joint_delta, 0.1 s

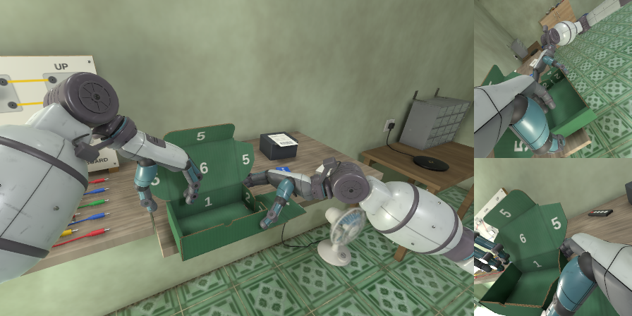R joints 111 51 -50 105 85 -45 68, 875 -92 861, 0 89 -46, 100 1 0, 119, tips 18 -15 149, 28 139 146, 8 135 153. L joints 139 31 -61 72 108 -92 -45, 891 107 929, 7 1 -100, 0 100 1, 61, tips 22 -20 153, 30 -101 154, 6 -102 155. Torso joints 97. Base. Camera 454 161 1250, 79 -40 -46, -44 -90 2

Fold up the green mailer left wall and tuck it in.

R500500500499501499499498t500507502i500499500m500490502 L495531506518511494497505t499505500i500500500m500500500
